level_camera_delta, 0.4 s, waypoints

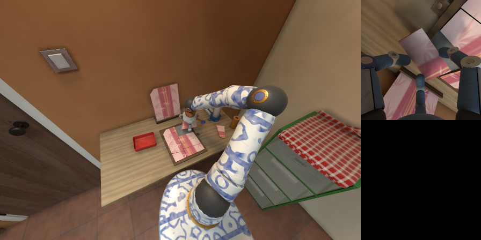R 60 633 554, 2 94 33, -85 19 -49, 52, tips 0 -28 132, 38 23 147, -26 14 134. Base. Camera 1499, 0 74 68, 100 0 0

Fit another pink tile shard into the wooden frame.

R449530515450456486486t500502499i489493498m502501499 B500500500
